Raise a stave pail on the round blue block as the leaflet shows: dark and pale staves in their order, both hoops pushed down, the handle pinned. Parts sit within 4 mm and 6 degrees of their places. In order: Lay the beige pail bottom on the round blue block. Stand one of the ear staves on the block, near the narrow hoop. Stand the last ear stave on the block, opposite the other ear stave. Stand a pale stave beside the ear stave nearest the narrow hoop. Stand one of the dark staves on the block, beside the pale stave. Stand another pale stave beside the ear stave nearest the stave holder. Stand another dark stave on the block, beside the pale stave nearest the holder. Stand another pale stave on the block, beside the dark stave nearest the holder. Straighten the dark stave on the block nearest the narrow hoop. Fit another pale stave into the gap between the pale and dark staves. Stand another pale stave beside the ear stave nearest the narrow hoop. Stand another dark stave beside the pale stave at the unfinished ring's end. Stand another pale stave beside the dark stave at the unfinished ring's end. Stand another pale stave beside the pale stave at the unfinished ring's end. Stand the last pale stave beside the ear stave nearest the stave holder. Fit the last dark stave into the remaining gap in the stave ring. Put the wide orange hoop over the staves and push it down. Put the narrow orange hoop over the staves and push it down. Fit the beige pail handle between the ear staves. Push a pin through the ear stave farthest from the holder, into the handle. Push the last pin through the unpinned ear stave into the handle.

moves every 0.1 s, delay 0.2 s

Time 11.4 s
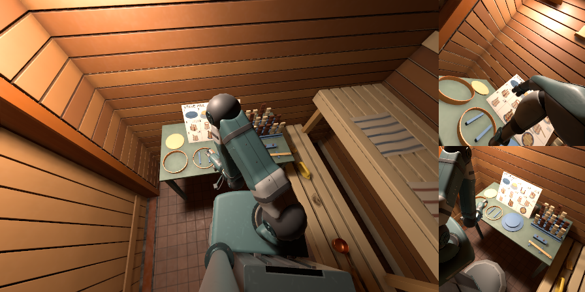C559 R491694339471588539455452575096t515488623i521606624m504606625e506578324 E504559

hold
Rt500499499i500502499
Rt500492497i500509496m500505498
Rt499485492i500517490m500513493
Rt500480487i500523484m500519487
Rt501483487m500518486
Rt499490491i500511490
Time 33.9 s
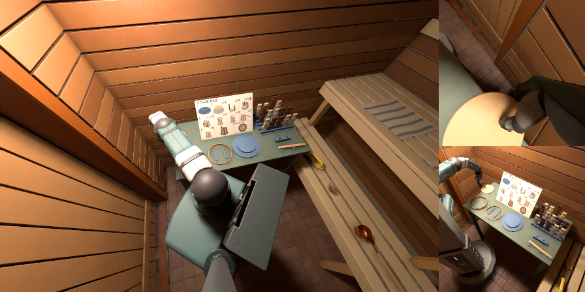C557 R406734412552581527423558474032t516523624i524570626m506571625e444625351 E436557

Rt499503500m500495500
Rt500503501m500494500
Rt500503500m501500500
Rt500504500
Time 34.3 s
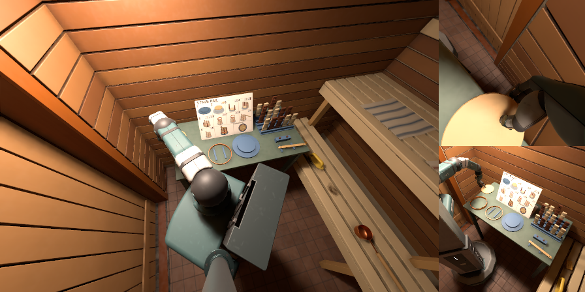C557 R406734412552581527423558474027t515526624i524570626m506566625e444625351 E436557

Rt501506498i500496499m500496498
Rt501512497i499492499m499490497
Rt502517494i499489497m499487495
R500499500
R500499500t502517495i499492498m500490496
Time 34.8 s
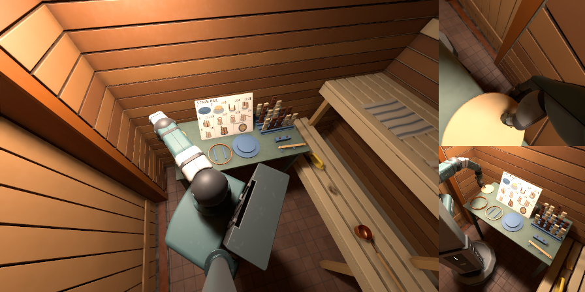C557 R406734412552581527423558474021t515530624i524567625m506565625e444625351 E436557

R500499500
hold
hold
hold
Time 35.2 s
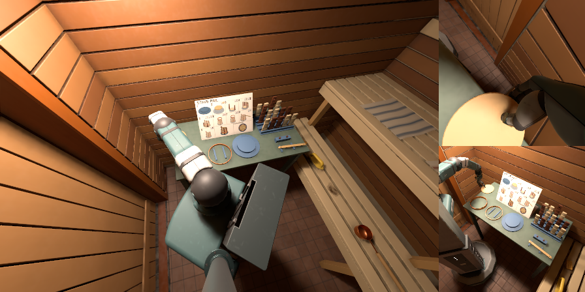C557 R406733413552581527423559474018t515531623i523565625m507562625e444625351 E436557

R500495500500500500500
R500489500
R500484500
R501481500t501515495i499493498m499489496
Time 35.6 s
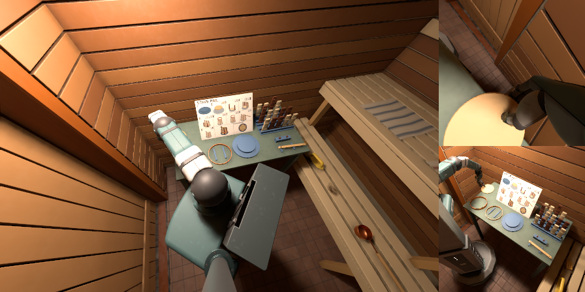C557 R406731413553581527423559473015t515532623i523564625m507562625e444624351 E436557

R504476502500501500500
R507472503500502500500
R510469504500503500500
R512467504500503500500
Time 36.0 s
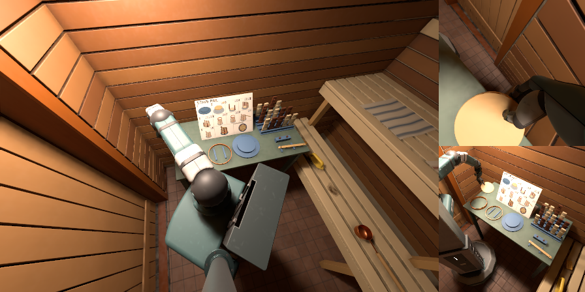C557 R408722413553581526423559474008t516537622i523561624m507559624e444614352 E436557

R513467504t500511497i500495499m499492497
R513469504500502500500
R510475503499502500500i500495499
R507482502499502500500t500513495i500495499m500493497
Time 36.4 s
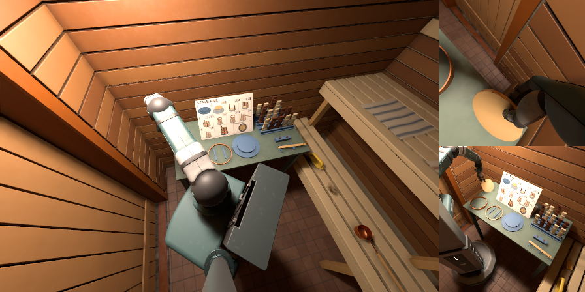C557 R413708415553581525422558477006t516538622i523560624m506556624e447600352 E436557

R503491502t500514495i500494499m500492497
hold
hold
R500500500500500500500
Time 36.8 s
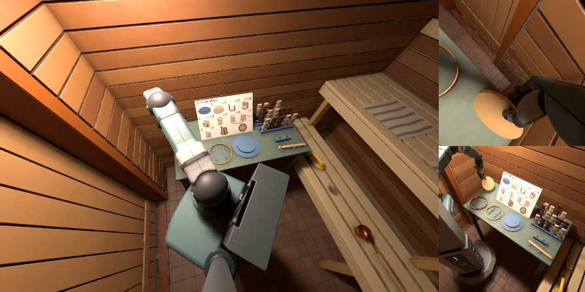C557 R415701416554581524422558479005t516537623i524559624m507556624e449593352 E436557

R501500499t499515494
R507498494
R514496488500499499500
R526492477499497499500
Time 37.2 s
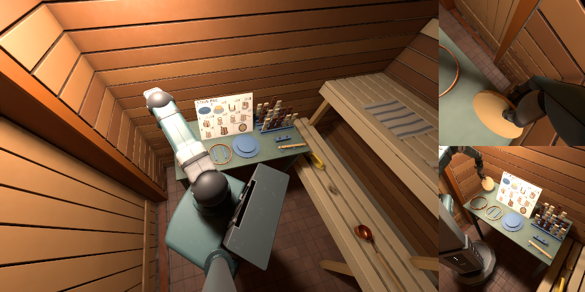C557 R416702415554581524422558479005t516537623i524558624m507556624e450593352 E436557

R536489468499497499500
R543487464499497499500
R548487464498498498500
R552489469498500498500
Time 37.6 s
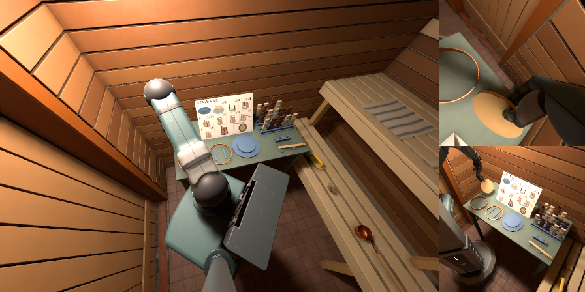C557 R428698405554580525423559475005t515537623i524558624m507556624e454579349 E436557

R555491476498503499500
R559493485498507499500
R561496494499509499500
R563498501499511499500
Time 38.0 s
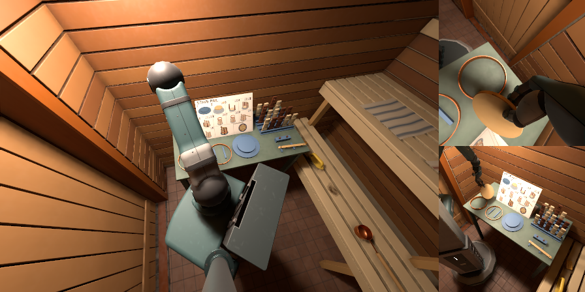C557 R455693392556580522423560477005t515537623i524558624m507556624e468562345 E436557

R563499506499513499500
R562500507499513499500
R562501508499513500500
R563500508499514500500
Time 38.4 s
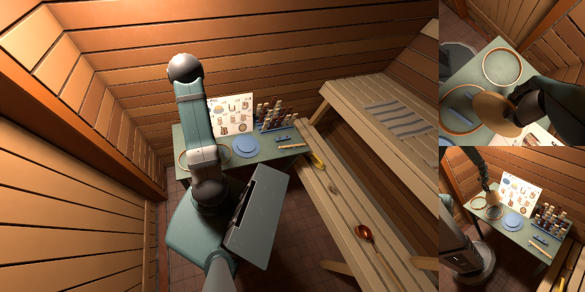C557 R479693393559580512421560488005t515537623i524558624m507556624e479559347 E436557

R563500508499514500500
R563500508499513500500
R563501508499512500500
R563500509500512500500
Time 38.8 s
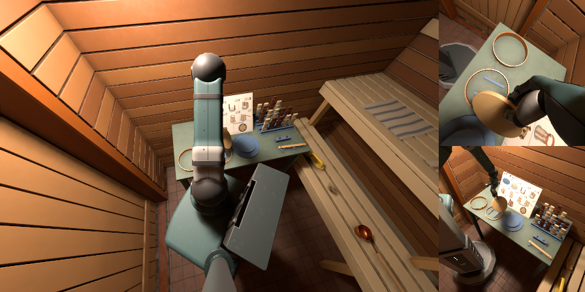C557 R507693396560580499420560504005t515537623i524558624m507556624e495560349 E436557

R562500508500512500500
R558500508500511500500
R551501507500509500500
R534505505500505500500
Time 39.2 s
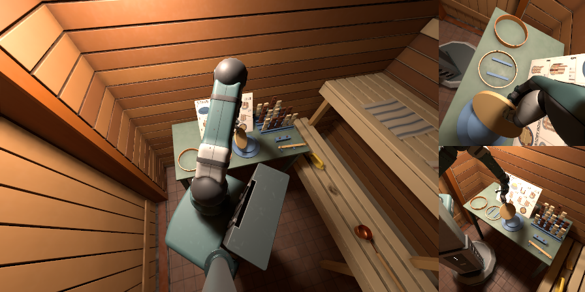C557 R533693399559580487422560517005t515537623i524558624m507556624e511564351 E436557

R517508502500502500500
R506506501
hold
hold
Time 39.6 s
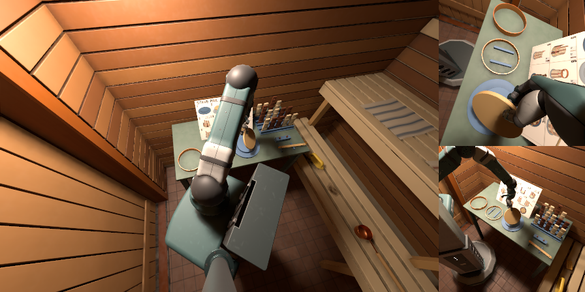C557 R546696400558580483423560522005t515537623i524558624m507556624e520570352 E436557

R500499500
R500500500
R500505501
R501510501
R501512501
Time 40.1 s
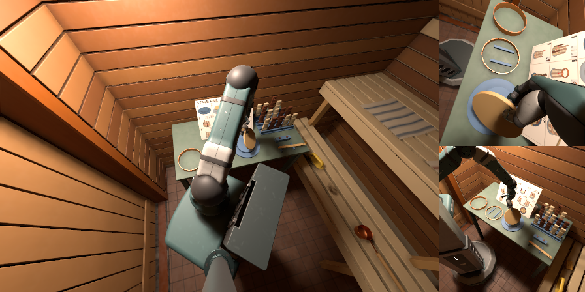C557 R546696400558580483423560523005t515537623i524558624m507556624e520570352 E436557

R501511501t500511496i499496498m499493497
R500507500t500504499i500499500m500498499
Rt500499500i500501500m500501500
Rt500497500i500503500m500503500
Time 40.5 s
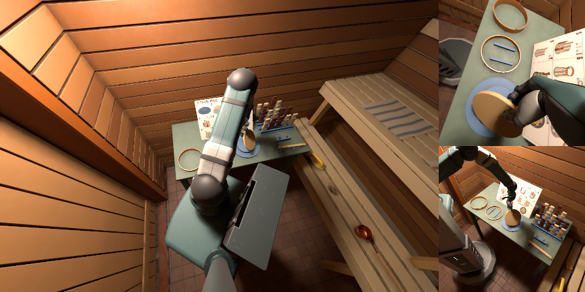C557 R547701401558580483423560523005t515537623i524558624m507556624e521574354 E436557

Rt500495500i500505500m500505500
Rt500489500i500511500m500513500
Rt500490501i500510501
Rm500507501
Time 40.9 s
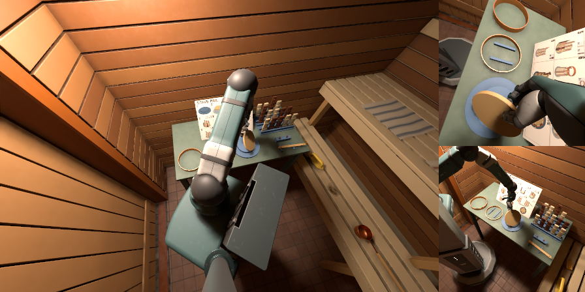C557 R547702401558580483423560523011t515534623i524561624m507559625e521574354 E436557

hold
Ri500499500
R499501501i500499500
R496505503
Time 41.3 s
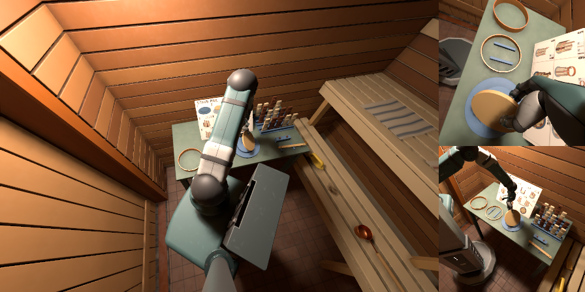C557 R547702401558580483423560523031t515524624i524571625m507570626e521574354 E436557

R491510505
R487516507500499500500
R485522507
R486525506
